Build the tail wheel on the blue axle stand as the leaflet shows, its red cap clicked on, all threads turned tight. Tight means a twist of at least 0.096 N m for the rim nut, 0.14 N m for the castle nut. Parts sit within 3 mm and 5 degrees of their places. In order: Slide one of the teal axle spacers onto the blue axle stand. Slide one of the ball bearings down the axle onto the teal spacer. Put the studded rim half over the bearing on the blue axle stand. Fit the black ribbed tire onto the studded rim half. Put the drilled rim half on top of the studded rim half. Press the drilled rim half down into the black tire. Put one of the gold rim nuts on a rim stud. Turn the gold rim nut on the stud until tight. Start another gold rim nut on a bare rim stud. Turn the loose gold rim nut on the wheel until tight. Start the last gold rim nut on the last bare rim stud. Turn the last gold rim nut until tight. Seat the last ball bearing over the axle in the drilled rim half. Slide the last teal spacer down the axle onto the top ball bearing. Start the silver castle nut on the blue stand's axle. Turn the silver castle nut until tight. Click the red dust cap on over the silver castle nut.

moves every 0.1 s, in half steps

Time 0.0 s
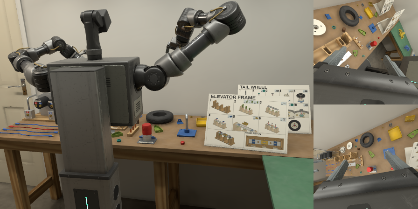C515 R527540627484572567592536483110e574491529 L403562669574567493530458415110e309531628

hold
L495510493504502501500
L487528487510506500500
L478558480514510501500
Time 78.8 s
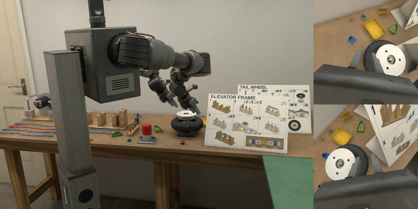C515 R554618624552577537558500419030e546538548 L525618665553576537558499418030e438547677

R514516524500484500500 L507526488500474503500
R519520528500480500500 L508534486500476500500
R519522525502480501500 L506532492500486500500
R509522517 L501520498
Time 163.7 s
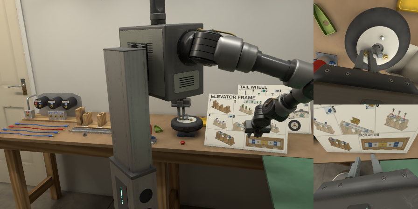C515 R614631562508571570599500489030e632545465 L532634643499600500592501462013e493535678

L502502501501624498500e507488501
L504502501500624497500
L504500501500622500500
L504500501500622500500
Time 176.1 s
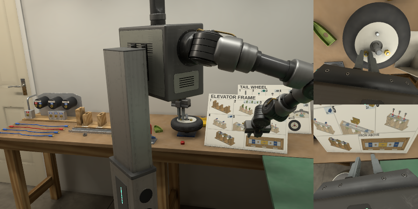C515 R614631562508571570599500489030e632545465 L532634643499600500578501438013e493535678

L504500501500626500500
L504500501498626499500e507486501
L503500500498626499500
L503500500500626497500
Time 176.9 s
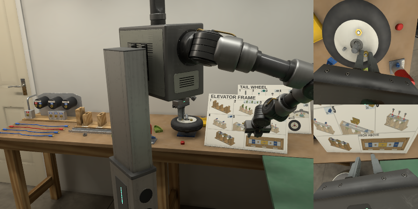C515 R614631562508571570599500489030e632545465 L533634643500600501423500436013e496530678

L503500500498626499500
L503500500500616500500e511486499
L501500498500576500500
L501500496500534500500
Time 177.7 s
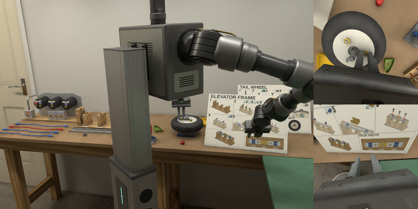C515 R614631562508571570599500489030e632545465 L533634644500600501400500498013e498528678

hold
L502500494498492499500
L499500494498482499500
L500500497498476499500
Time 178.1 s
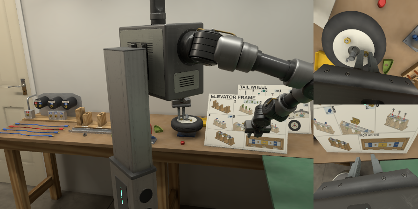C515 R614631562508571570599500489030e632545465 L533634643500600501400500491013e498528678

L500500497498478499500
L498500499500486500500
L500500500500494500510
L500500500499498502507
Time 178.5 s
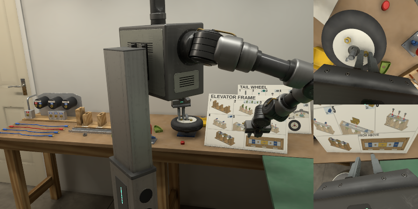C515 R614631562508571570599500489030e632545465 L533634643500600500402500483014e497529678

hold
hold
hold
hold
hold
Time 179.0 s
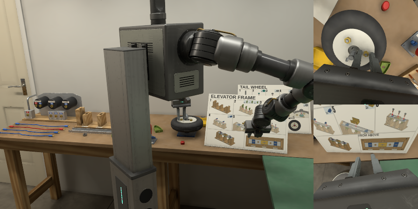C515 R614631562508571570599500489030e632545465 L533634643500600500402500482021e497529678

hold
hold
hold
L500482500
L500466500
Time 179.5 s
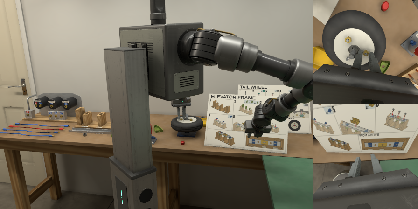C515 R614631562508571570599500489030e632545465 L533632643500600500402500482020e497528678

L500452500
L500450503500496500500
L513460523496480499500
L527474547490462497500
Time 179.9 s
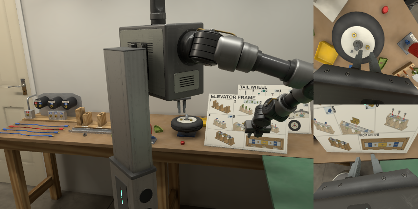C515 R614631562508571570599500489030e632545465 L534623646501600498404500473020e494522680

L538490568487446494500
L544504580483438492500
L541514586485434490500e465508506
L541516591486432489512
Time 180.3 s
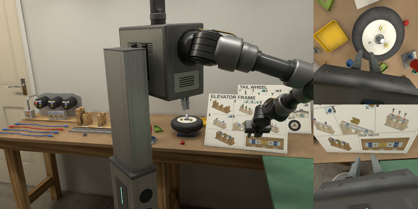C515 R614631562508571570599500489030e632545465 L543624663509599489424500435020e486522681

L539516589488434486500
L535520588490434484500
L530524588491432483500
L525526584494432482500
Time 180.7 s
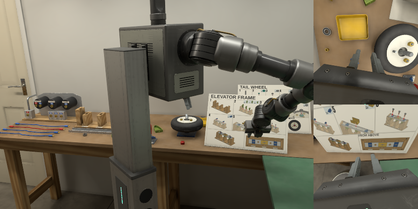C515 R614631562508571570599500489030e632545465 L550628681525596489463499407032e481527681

L524526580498434480500
L520526575499434479500
L515528571501434480500
L512528566502434481500
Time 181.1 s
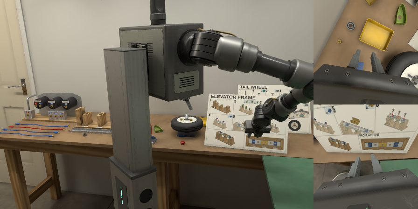C515 R614631562508571570599500489030e632545465 L554634696540592504509500400032e476534681

L508528560505434481500
L505528555508432481500
L503528548509432482500e497534490
L501528541511434483500e506534489
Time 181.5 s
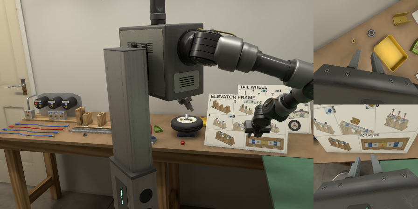C515 R614631562508571570599500489030e632545465 L555639708544585528554500416032e474541679

L498526534514434486500e517538488
L495526529516434487500
L495522522514440488500
L494518513512450491500
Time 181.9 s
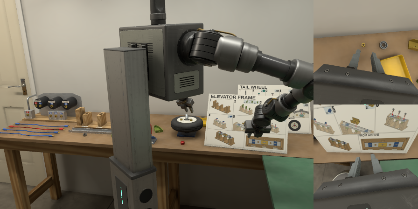C515 R614631562508571570599500489030e632545465 L554644714533578553585500447032e478549676

L498510506508470496500
L499504502
hold
hold
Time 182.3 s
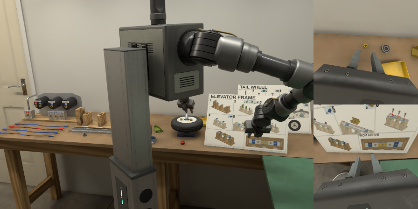C515 R614631562508571570599500489030e632545465 L553645714529577558589500455032e481552675

hold
L508514519
L517530536
L521540545500498500500
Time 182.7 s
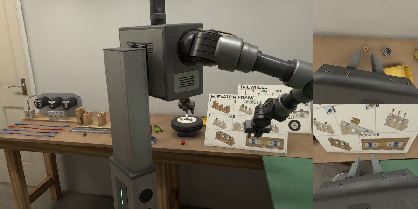C515 R614631562508571570599500489030e632545465 L555649719529577557589500455032e484554674

L521540542
L515534532
L509526520
L503516510
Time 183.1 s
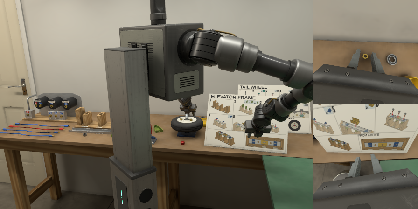C515 R614631562508571570599500489030e632545465 L558656725528577558590500456032e493560669

L500506503500500500468
hold
hold
L501498498
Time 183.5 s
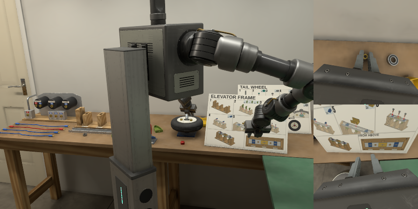C515 R614631562508571570599500489030e632545465 L558656725528577558590500456014e493560668

hold
hold
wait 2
L497480490500508500500
L494458475500518500500
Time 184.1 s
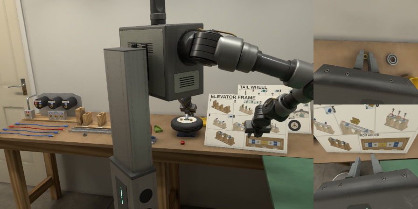C515 R615631562508571570599500489030e632545465 L558655725529577557589500454013e492559669

L487438452500536500500
L480434425500550500500
L475432406498558499500
L475436396498562499500
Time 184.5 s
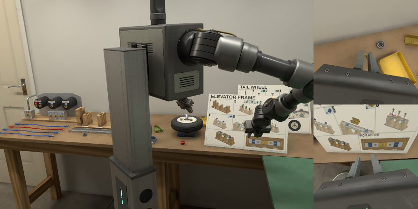C515 R614631562508571570599500489030e632545465 L555642711545576546571501429013e474547677

L474442391498564499500
L472444386498564499500
L472450384498564499500
L472452381500566500500e443458501
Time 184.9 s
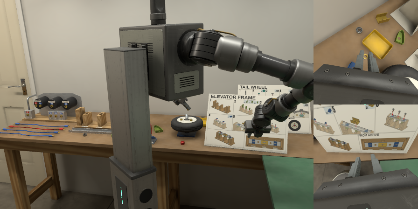C515 R614631562508571570599500489030e632545465 L549630689561576522534500406013e457538679

L472460384500566500500
L471468385499566502500
L472480391497568500500
L474492401497564500500
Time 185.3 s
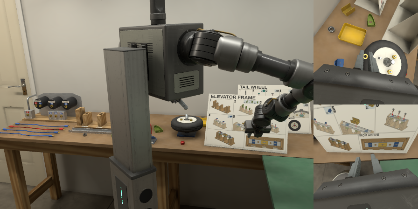C515 R614631562508571570599500489030e632545465 L543624666564577493488501401013e449532679

L480512428500548500500
L488524454500530500500
L493522479499516502500
hold
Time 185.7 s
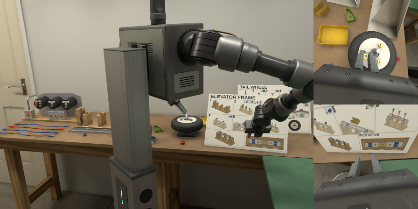C515 R614631562508571570599500489030e632545465 L540627655560577477464500407013e451533679

L500500500
hold
hold
hold
